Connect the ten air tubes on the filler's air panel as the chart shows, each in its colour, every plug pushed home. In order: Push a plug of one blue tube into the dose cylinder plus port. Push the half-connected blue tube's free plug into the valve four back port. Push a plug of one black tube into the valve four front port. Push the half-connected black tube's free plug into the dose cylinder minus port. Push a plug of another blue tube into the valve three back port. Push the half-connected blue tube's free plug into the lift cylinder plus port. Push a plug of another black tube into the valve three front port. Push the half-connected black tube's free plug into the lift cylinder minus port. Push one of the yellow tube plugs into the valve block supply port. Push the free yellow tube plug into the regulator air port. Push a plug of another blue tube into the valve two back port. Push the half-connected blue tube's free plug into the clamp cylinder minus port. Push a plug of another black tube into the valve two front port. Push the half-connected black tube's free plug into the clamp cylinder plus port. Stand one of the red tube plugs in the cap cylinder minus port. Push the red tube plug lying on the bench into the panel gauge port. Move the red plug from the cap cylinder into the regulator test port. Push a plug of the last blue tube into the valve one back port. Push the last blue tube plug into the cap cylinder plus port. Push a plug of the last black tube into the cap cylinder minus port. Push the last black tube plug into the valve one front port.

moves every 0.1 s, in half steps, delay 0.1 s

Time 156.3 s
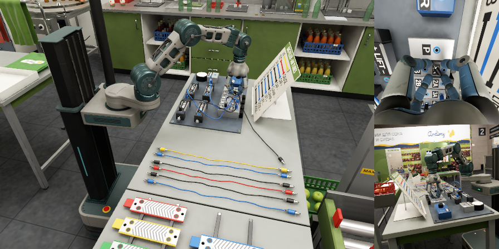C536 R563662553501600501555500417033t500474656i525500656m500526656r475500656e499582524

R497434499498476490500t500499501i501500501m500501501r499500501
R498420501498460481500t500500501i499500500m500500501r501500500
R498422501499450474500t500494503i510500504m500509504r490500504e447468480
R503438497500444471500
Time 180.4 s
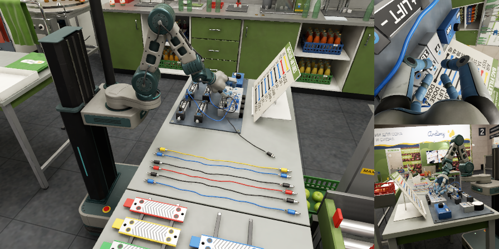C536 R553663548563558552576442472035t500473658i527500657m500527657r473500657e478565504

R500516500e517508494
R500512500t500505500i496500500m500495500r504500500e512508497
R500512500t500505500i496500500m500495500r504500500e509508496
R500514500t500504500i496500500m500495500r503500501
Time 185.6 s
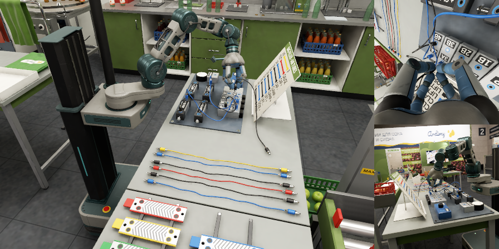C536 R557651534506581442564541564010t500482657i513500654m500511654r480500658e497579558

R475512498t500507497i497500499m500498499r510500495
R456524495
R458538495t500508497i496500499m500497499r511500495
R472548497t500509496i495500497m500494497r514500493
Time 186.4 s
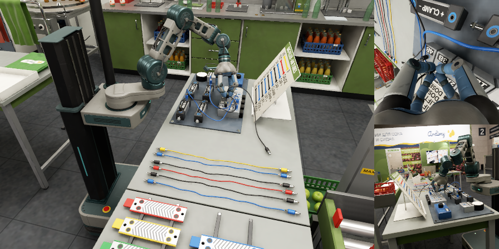C536 R549663533506581442564542564007t500483657i511500653m500509653r480500657e492575554

R500506500t500507497i498500499m500498499r511500495
R500506500502500499500t500506498i499500500m500499500r510500496
R500506500m500499500
R500504500
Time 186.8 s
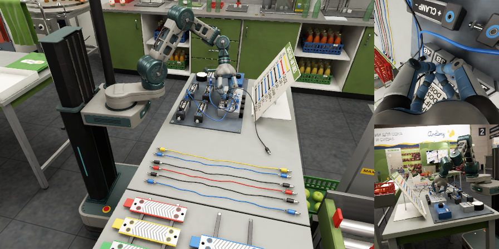C536 R549665533506582442565541564008t500483657i512500654m500510654r480500657e492575554

R500506500
R500506500t500506497i498500499m500498499r510500495
Rt500507496i497500498m500497498r512500494
Rt500508496i495500497m500495497r513500494
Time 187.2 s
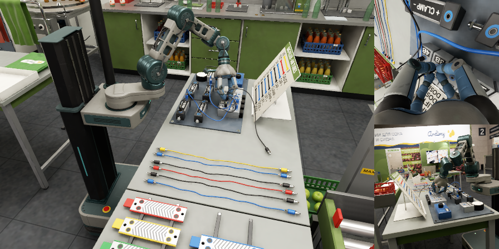C536 R548666533506582443565541564008t500483657i512500654m500510654r480500657e493575554

Rt500509495i493500496m500493496r515500492
Rt500511495i490500495m500491495r518500491
R501504497t500515492i486500491m500486491r523500487
R501506497t500516492i484500491m500485491r525500486
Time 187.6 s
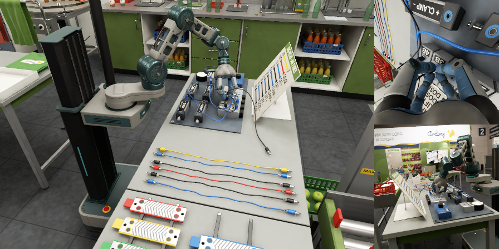C536 R548666533506582443565541564006t500484657i511500653m500509653r480500657e493575554

R500508500m500485491
R500510500t500515492i485500491
R502508499504498500500i486500491m500486491
R501504497516498502500t500514492m500487491r524500487
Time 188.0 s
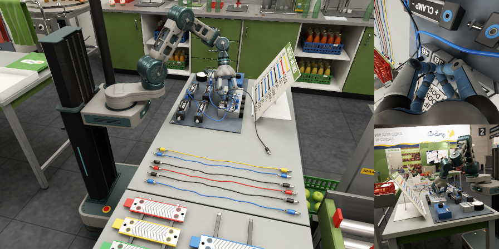C536 R548667533506582443565541565005t500485656i510500653m500508653r481500657e493575553

R502500495528500503500t500513493i487500492m500488492r523500488
R503496492532500503500t500508496i494500496m500494496r516500492
R502494495533500505500t500499499i504500501m500506501r505500497
R502492495533500505500t500494501i511500504m500513504r498500500
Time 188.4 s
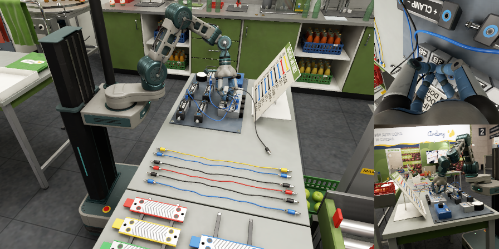C536 R549666533505591458564529571006t500484656i511500654m500509653r480500657e489570542

R501490493529500502500t500493501i511500504r498500500
R501492493520500500500
Rt500495501r499500500
Rm500502501
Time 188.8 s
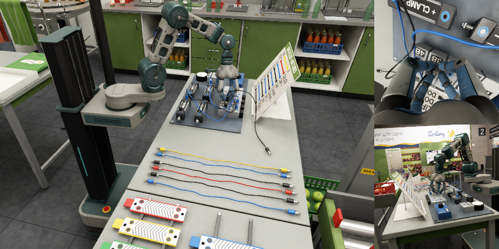C536 R549665533503597474563518575024t500477657i521500657m500521657r478500657e487568535

Rt500504500i495500500m500496500
Ri495500500m500496500
Rt500505500i495500500m500495500
Rt500505498i493500497m500494497r508500497
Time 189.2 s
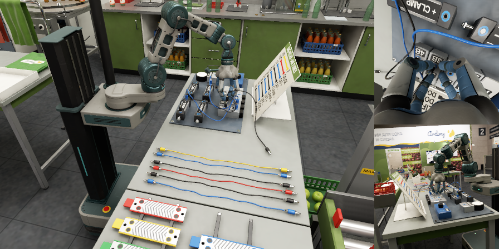C536 R549665533503597475563518575020t500479658i518500658m500518657r477500657e487568535

Rt500514493i480500489m500481490r522500490
Rt500522488i470500480m500471481r533500481
Rt500523486i472500480m500473481r534500478
R500504500t500522487i476500482
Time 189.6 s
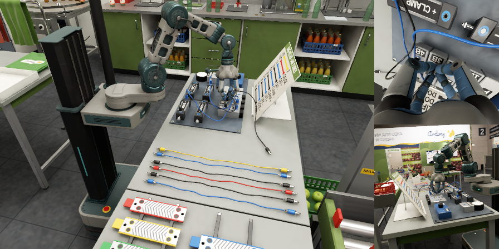C536 R549665533503597475563518575008t500482657i508500653m500509653r481500656e487568535

R500510500i477500483m500477483r532500479
R500512500t500520488
R499516498t500520488m500476483r533500479
R499518498
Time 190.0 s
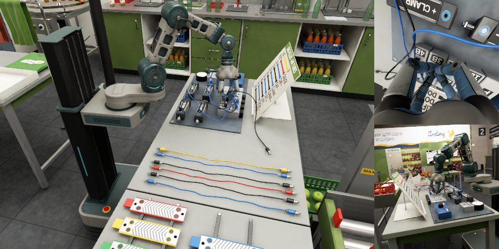C536 R549666533504597474563518575007t500483656i508500653m500509653r481500657e487568535

R497520499
R497522499
R499518498
hold
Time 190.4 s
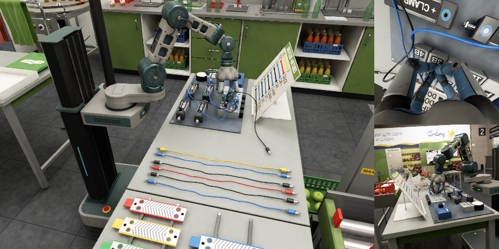C536 R549667532504596474564518575007t500483655i508500653m500509653r481500657e487568535

hold
R500510500t500518490i479500485m500479485r530500481
R500504500t500515493i483500489m500483489r527500485
Rt500510495i490500493m500490493r520500489
R499504498501500502500t500501499i504500500m500503500r507500496
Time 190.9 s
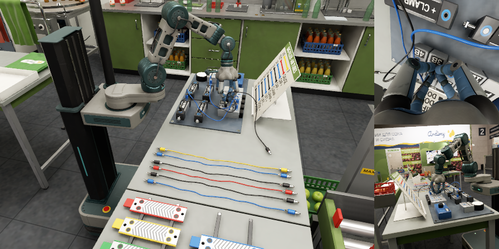C536 R549667532504597474563518575008t500483656i509500653m500510653r480500657e487568535

Rt500494501i514500504m500513504r497500500
Rt500493502i514500504m500513504r496500501
R499504498t500494502r496500501
R499498498t500492501i509500501m500509501r493500501
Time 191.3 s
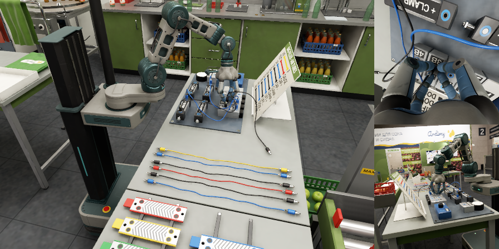C536 R549667532503597474563518575024t500477657i520500656m500520656r478500657e487568535

R499478498503500501500t500496500i508500501m500508501r493500501
R501452497504502500500t500496500i509500501m500508501r491500501
R499424494509512500500t500489500i514500501m500514501r482500500
R500404491512522501500t500495500i506500500m500506500r493500500
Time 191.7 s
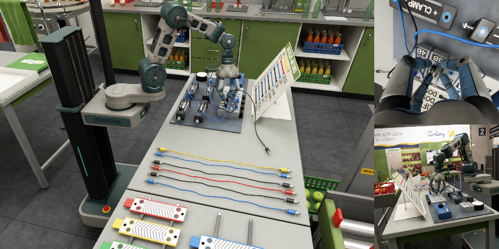C536 R549660532503597476565516575038t500471658i529500657m500529657r470500658e484566532

R503394481515536500500t500491500i509500500m500509500r492500500
R503392472519546498500r498500500
R502406462523554496500
R505426456526558495500
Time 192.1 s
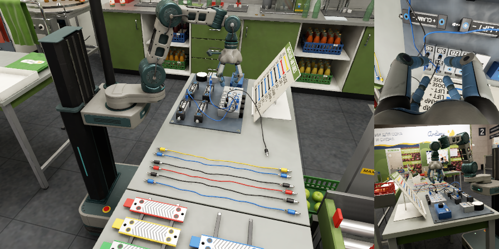C536 R549638528499599489583507555058t500461658i538500658m500538658r460500658e480564526

R507450451525558491500
R505466447522558490500
R505478447520558487500
R507490447521560484500
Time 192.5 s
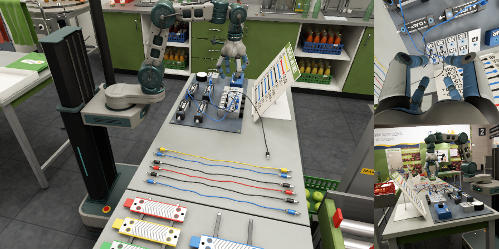C536 R551627518505600504599495516060t500460658i540500658m500539658r460500658e476563517

R508502444521560479500
R511508442519560478500t500502500i498500500m500498500r502500500
R513510441514562478500t500504499i495500499m500494499r506500499
R515514441512562477500t500503500i497500500m500497500r504500500
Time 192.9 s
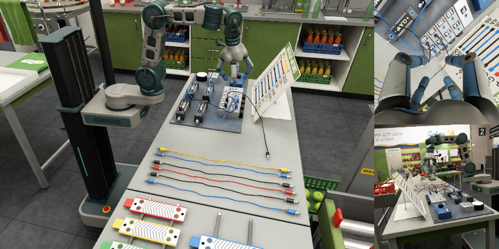C536 R554627507523597512594482470058t500461658i539500658m500539658r461500658e469562513

R514518439508560474500t500506498i492500497m500492497r509500497
R516520438504560474500t500502500i498500500m500498500r503500500
R518522437499562474500t500504500i496500500m500496500r504500500
R519526439497562475500t500503501r502500501
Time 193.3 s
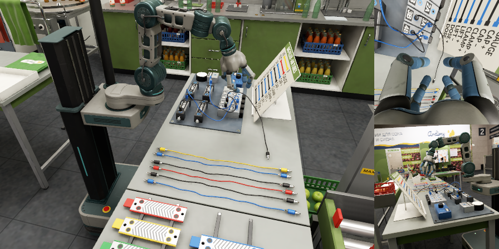C536 R558631493543590502567470432048t500466657i534500656m500533656r467500657e462561516

R518528437495562474500t500504501i497500501m500497501r504500501
R518530437491562475500t500504500i496500500m500496500r504500500
R520530436488562477500t500504500i496500500m500496500r504500500
R520532438486562478500t500503499i497500499m500496499r504500499
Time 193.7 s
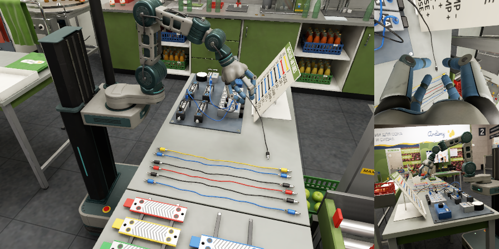C536 R563637479554581477524459412040t500471658i530500657m500530657r471500658e465561520

R520538436483562481500t500508497i489500496m500489496r512500495
R520540438481562482500t500501500i499500500m500499500r502500500
R519544445479560483500t500505498i493500497m500493497r507500497
R517546451479558487500t500497501i503500502m500504502r494500502
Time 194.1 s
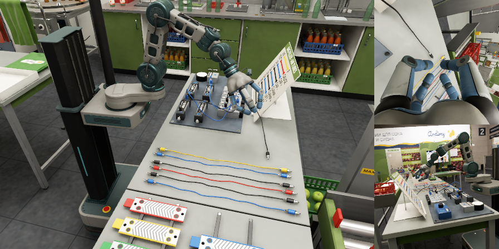C536 R567645464547569445477449417029t500476656i524500655m500523655r478500655e482565523

R514546459481552491500t500497501i503500502r495500502
R513548470481544493500
R507546481487536495500
R505542491493530499500
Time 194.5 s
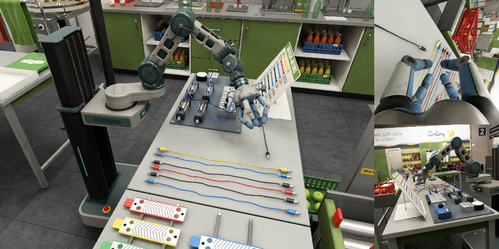C536 R569654455527559424447443437034t500473657i527500657m500526657r474500657e502578526

R504528498497518499500
hold
hold
hold
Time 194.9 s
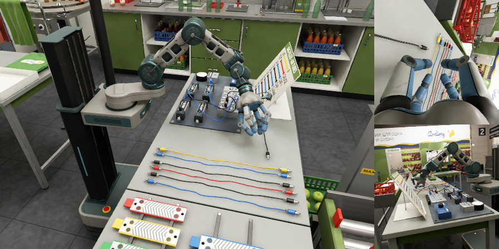C536 R569659455519557420440442444035t500473657i527500657m500526657r473500658e507583527

R508502490510504498500t500499500i501500500m500502500r499500500
R519502478519506494500
R523504472527506492500
R524506471531506491500
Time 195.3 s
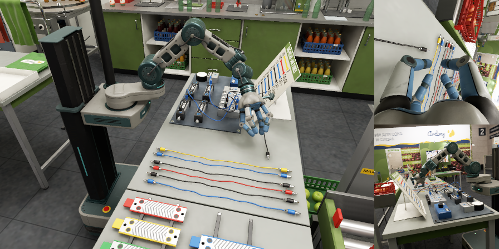C536 R572659452518564425437449441037t500472657i528500657m500528657r472500658e507583522

R523508474534508487500
R520510476534508487500
R517510479534508489500
R516512482534508489500
